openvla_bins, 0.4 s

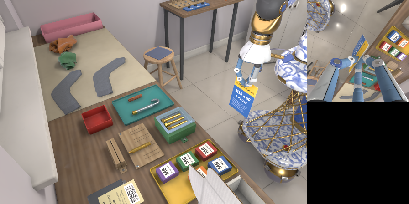R 320 -69 725, 2 76 65, -89 31 -34, 0, tips 0 -7 145, 5 4 145, -5 4 146. Base. Camera 675, -8 -74 -66

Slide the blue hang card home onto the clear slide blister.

127 120 147 106 98 169 73 128 128 128 128 128 128 128 128 128 128 128 128
